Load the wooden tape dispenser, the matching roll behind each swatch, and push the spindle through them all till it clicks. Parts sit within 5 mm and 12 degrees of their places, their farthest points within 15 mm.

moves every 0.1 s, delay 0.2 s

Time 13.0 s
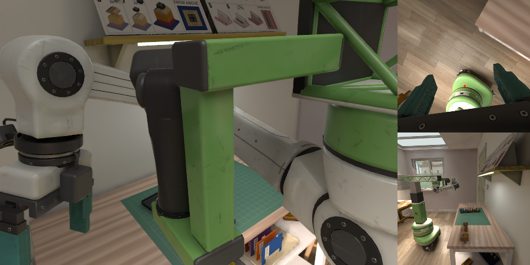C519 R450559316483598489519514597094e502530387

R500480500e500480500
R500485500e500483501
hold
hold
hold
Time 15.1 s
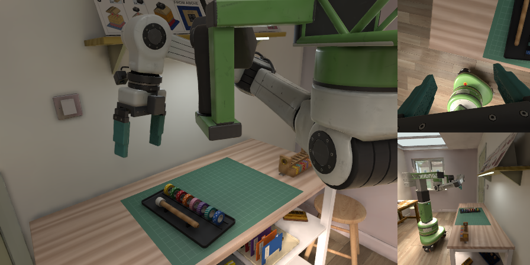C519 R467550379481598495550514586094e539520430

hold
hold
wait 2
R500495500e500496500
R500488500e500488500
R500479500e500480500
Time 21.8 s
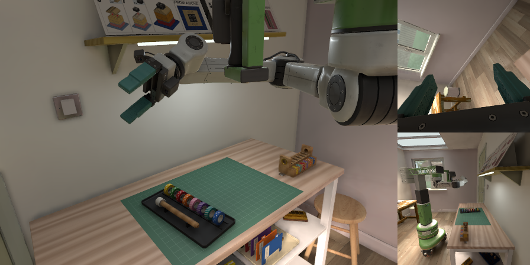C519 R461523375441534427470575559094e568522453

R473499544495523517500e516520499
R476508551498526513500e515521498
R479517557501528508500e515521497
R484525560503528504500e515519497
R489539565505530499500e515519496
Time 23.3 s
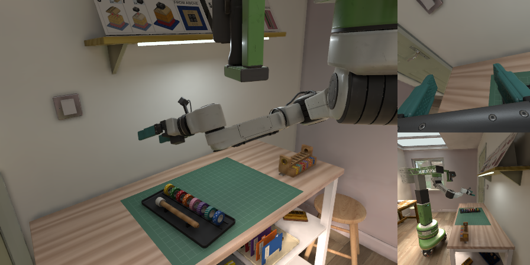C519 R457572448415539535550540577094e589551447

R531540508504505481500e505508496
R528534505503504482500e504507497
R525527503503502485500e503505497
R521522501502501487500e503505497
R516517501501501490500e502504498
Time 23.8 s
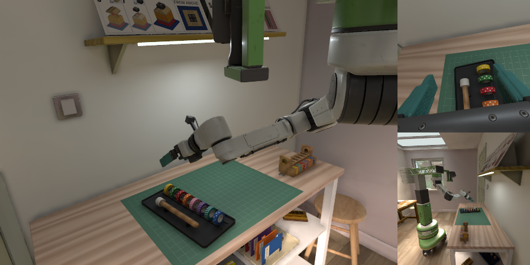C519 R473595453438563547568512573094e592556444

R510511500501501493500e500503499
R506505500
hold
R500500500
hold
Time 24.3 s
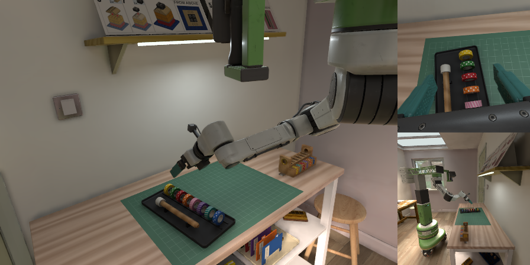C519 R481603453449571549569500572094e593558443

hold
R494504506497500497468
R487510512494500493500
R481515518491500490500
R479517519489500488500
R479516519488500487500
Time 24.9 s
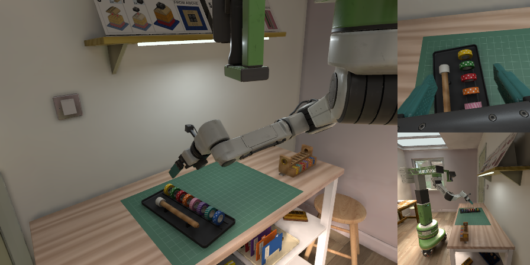C519 R478605456452575546570500572094e590555445

R481516518488500486500
R483515516488500486500
R484515514488500487500
R482518515491500490500
R481521517494500493500
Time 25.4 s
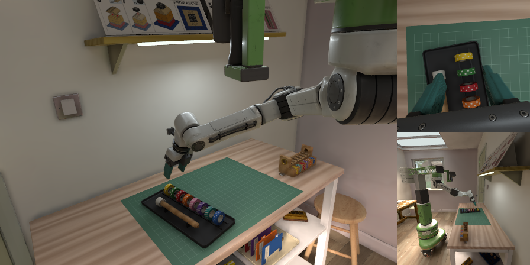C519 R469614466472592528570500572062e570545450

R484524515
R488523511499500499500
R494515506
hold
hold
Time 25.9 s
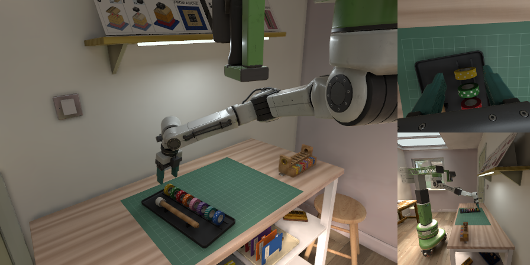C519 R460625474482597518569500572062e553546447

hold
hold
R500509501
R500519501
R500522500
R500518500
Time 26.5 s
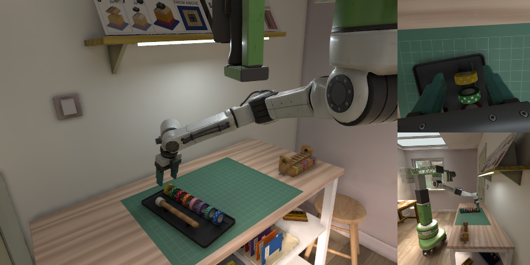C519 R460627475481597518569500572062e552548446

R500514500
R500511500
R500505500
hold
hold
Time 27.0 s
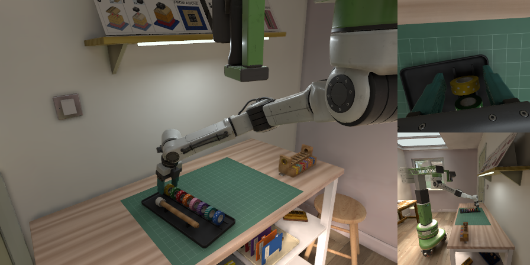C519 R460637475481597518569500572062e550553444

R500500500500500500479
hold
hold
R501499499
hold
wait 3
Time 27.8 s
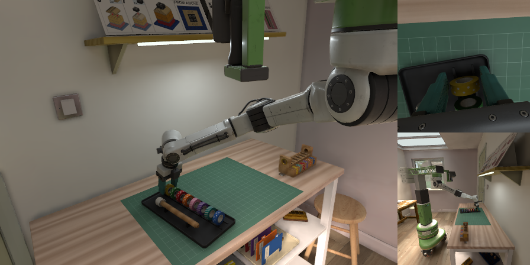C519 R460637475481597518569500572048e550553444

R500497500
R500486500
R501471501e505481509
R505458502
R512453504500501500500
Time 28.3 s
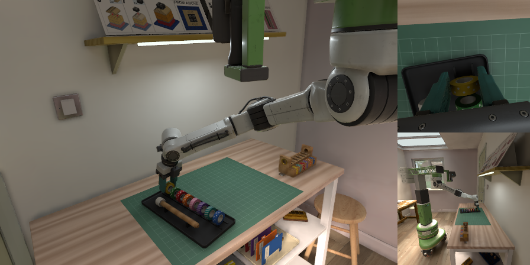C519 R460633475481597518569500572045e550552444

R522462507500504500500
R530475510500508500500
R534487511499513500500
R534493512499517500500
R540496514500519499500e530499503
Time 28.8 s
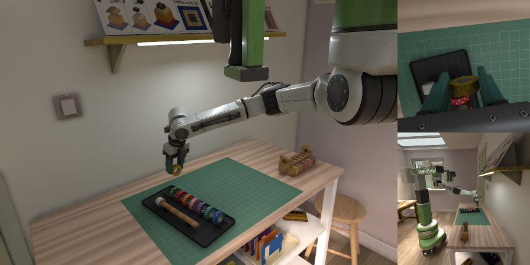C519 R470615478483596520575500566045e561542450

R548497516500520499500e536497503
R553497518500520500500e542499501
R553498517500519500500e541500499
R553498517500519500500e539500497
R553497517500519500500
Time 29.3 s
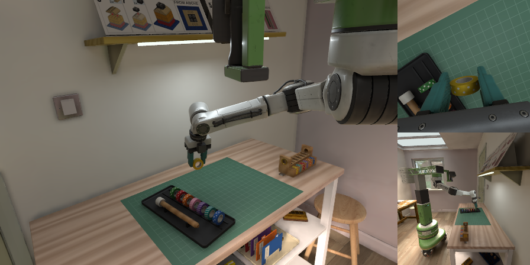C519 R494613485490597524593500537045e580541451

R554497517500519500500
R553497517500519499500
R553497517500520499500
R553497518500520500500e532497491
R554497517500519500500
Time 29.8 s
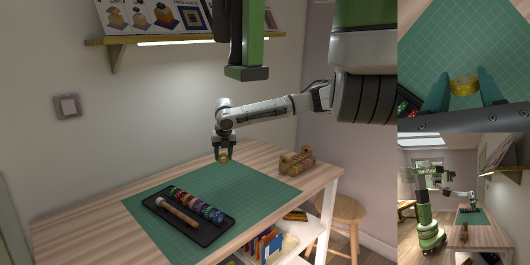C519 R522612493499597526600500503045e600542447

R553497517500519500500
R553497517500519500500
R553498517500519499500
R554497517500519499500
R553497516500519500500e521496490
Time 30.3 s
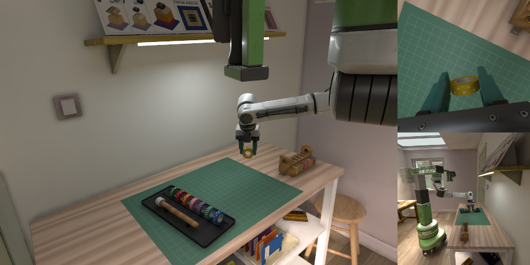C519 R550611501508597525595501468045e616541440

R553497516500520500500e520494490
R552497516500520500500
R546497514500519500500
R539498511500518499500
R533499510500517499500
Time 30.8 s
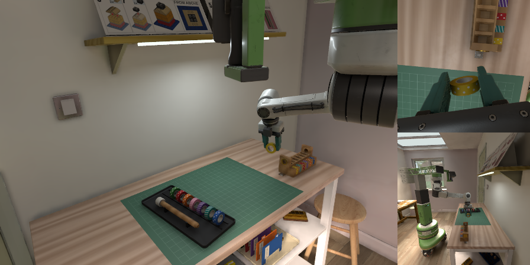C519 R578609508516597520578500437045e626540435

R529501509500514500500
R527506508500508500500
R524509507
R515507505
hold
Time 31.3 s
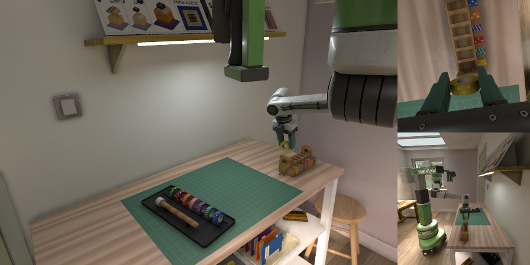C519 R595611512520597516561500421045e629541432

R500500500
hold
hold
R500510500e499503499
R500521500e496508500
R500528500e495513499
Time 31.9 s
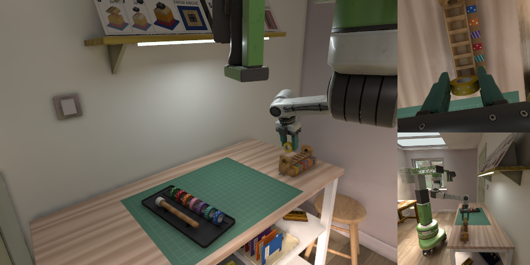C519 R597612513521597516561500421045e630542431

R500527500e495514498
R500521500
R500514500
R500510500
R499509499
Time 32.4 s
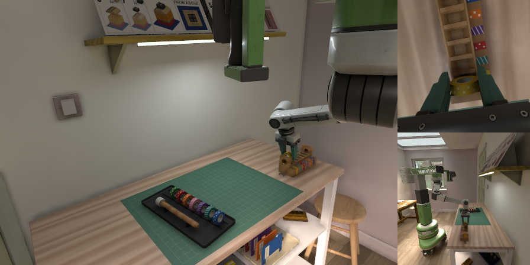C519 R597625513521597516561500421045e627548432

R500505500
hold
hold
hold
hold
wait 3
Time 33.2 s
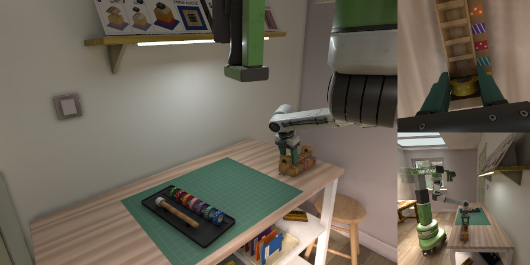C519 R597628513521597516561500421045e626550431

R500499500500499500517
hold
hold
hold
hold
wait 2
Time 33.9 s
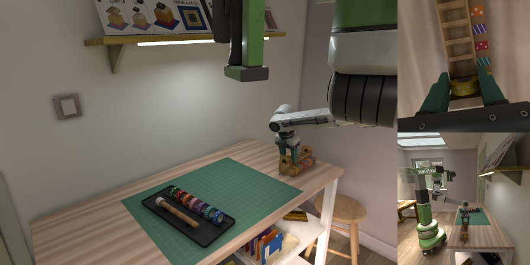C519 R597628513520597516562500422051e626550431

hold
R500492499
R500479499
R495469495
R485469485501498500500
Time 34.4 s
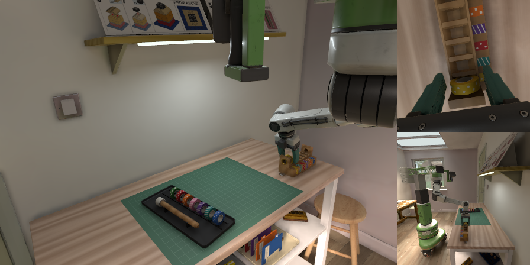C519 R597627513520597516562500422062e626549431

R480476479502493500500e514488494
R480488480503487500500
R479496480503483500500
R474500475503481500500
R470501470504481500500
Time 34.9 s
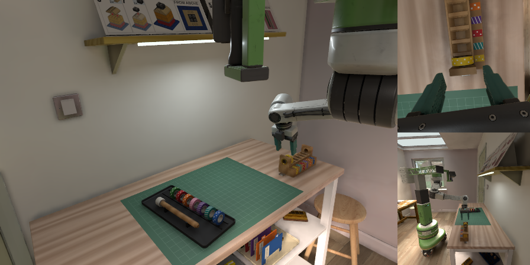C519 R590614507519596521569502428062e633543429

R466502468504481500500
R466502467504481500500
R465502467504481500500
R466502467504482501500
R466502467504481500500
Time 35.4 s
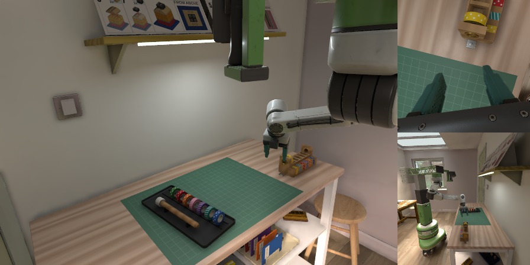C519 R574615492510594533590505456062e637545424

R466501466504481500500
R465501466504481500500
R466501466504481500500
R466502467504481500500
R465502466503481500500
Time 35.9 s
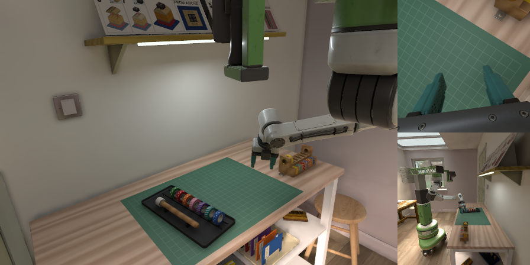C519 R555616475498591541599507489062e636549423

R465501466504481500500
R465501466504481500500
R466502466504481500500
R468502467504482500500
R471501469504481501500
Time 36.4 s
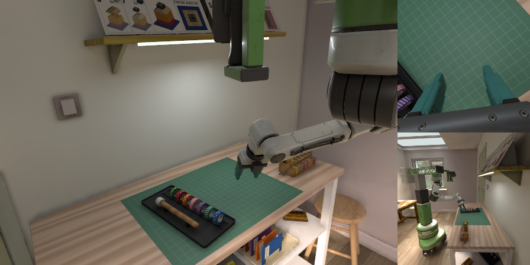C519 R536616458483588545597506524062e630552427

R474501473504481500500
R477502477504481500500
R481502480504481500500
R484502482504481500500
R482504477503485500500
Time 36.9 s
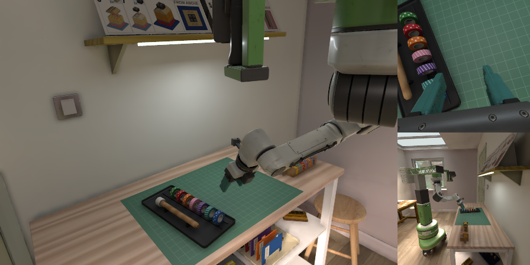C519 R521617444469585543583503555062e622553433

R477509467501492500500
R480513464500497500500
R491518471
R500516482e497520491
R502508492
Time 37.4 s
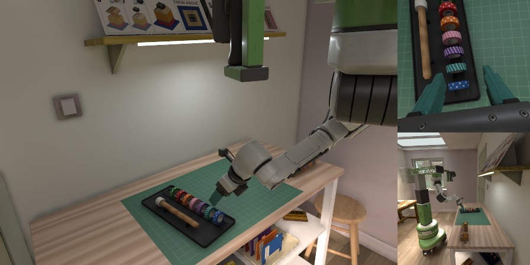C519 R510621430460583539570500572062e612558436

hold
hold
R500509500
R500519500500499501500
R500522500
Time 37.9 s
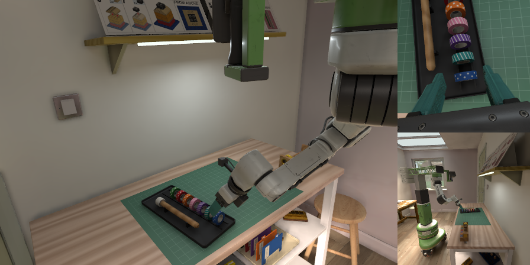C519 R510625426460583539570500572062e611563434

R500519500
R500514499
R501510500
R500505500
R500502500
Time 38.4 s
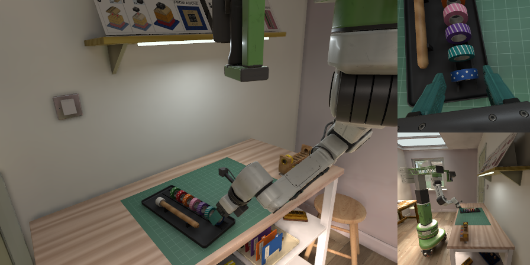C519 R510635425459583539569500572062e611567431

hold
hold
R500499500500500500478
hold
R500500500
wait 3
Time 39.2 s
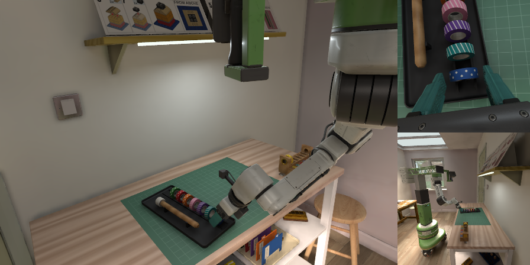C519 R510636426459583539569500572058e611568431

hold
hold
R500492499
R500480500
R500467506e503484509
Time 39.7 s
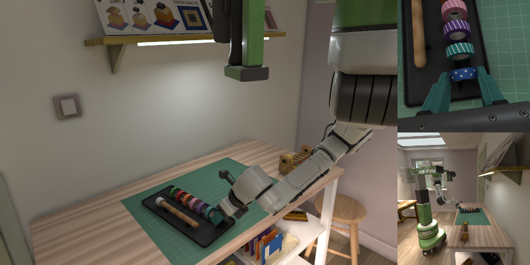C519 R510636426459583539569500572045e611568431

R499459516e504476512
R504462528
R514472538
R521483539500504500500
R522491532500511500500
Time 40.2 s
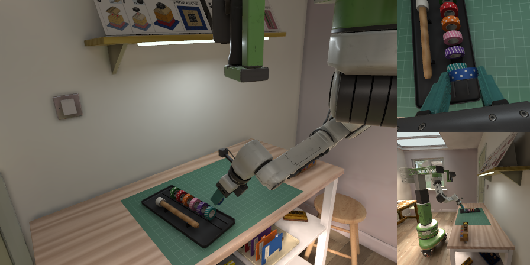C519 R512619434459583539569500572045e614557436

R523496528500516500500
R528497529500518500500
R533497533500519500500e522499486
R538498537501519500500e523498484
R540498539501519500500e523495485
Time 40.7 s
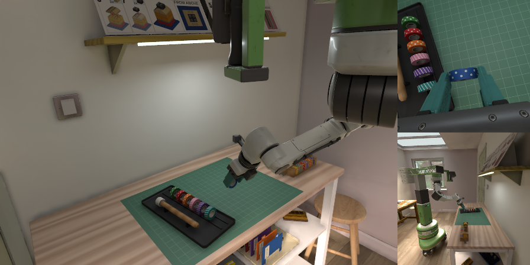C519 R526615450469583547584501555045e625549433

R542497539500519500500e520493486
R542497539500519499500e518493488
R541497539500519499500e516494489
R541498539500519500500
R541497538500519500500
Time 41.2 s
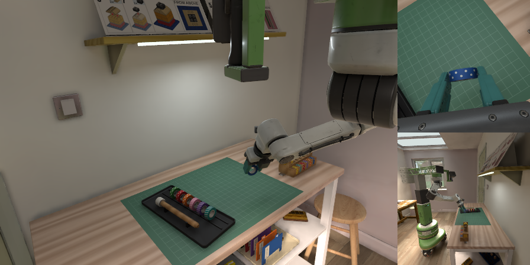C519 R548614469487583554597500523045e636546425

R542497538500519500500
R541497538501519499500
R542497538501518499500
R541497538500518500500
R541497538500519500500
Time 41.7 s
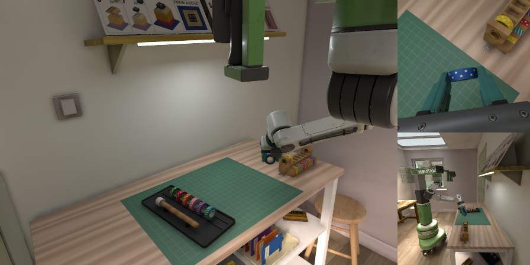C519 R570613489506583556599500489045e641543421

R541497537500519500500
R541497537501519500500
R541497537501519499500
R541497537500519499500
R541497537500518500500
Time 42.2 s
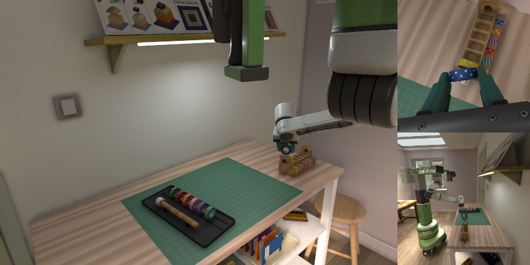C519 R593612508524583551590500456045e640542422

R538497533500518500500
R531498527501518500500
R526498523501517499500
R524499521500515499500
R521503520500510500500
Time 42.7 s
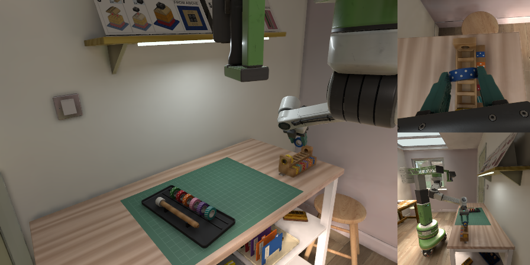C519 R612611524539583540571500429045e633542429

R519508518
R514508513501501500500
R507504506
hold
hold
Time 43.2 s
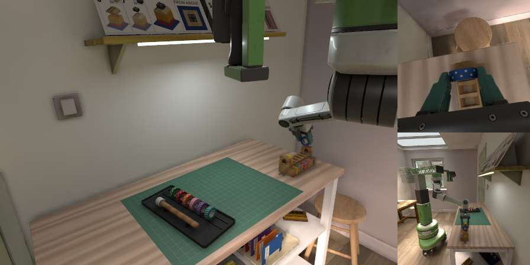C519 R622613532544583534561500421045e625544434

hold
R500499500
R500504500
R499514501499500499500e493503502
R499522501
R500523501
R500519500
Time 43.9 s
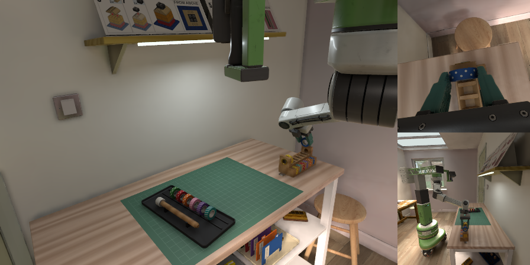C519 R622616533544583534562500421045e624545435

R500514499
R500510499
R500509499
R500506500
R500503500
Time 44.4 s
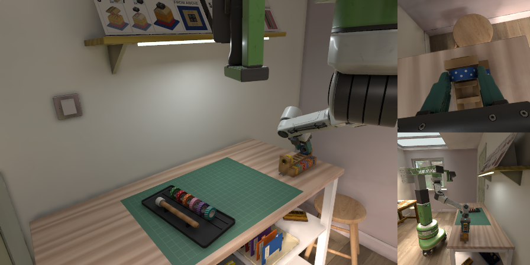C519 R622625533545583534561499421045e620550435

hold
hold
hold
R500499500500500500518
hold
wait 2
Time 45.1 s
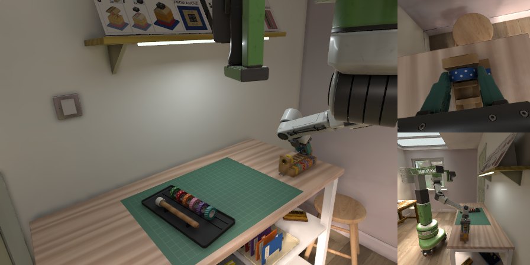C519 R622627533545583534561499421045e619551435

hold
hold
R500493500
R500480500
R493470496
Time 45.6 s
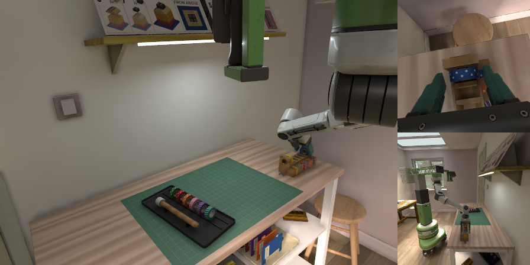C519 R622627533545583534561499421063e619551435

R482467488500499500500
R473475484501494500500e518485494
R472486484502488500500
R468497482502484501500
R460501477502482501500
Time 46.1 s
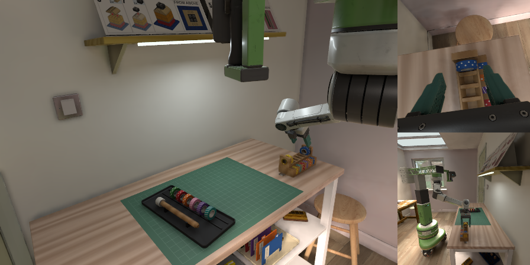C519 R615614529544582536564500423063e626544433

R453502473502482500500
R451502471502482500500
R451502471502482500500e504502496
R451502471502483500500
R450502471502483500500
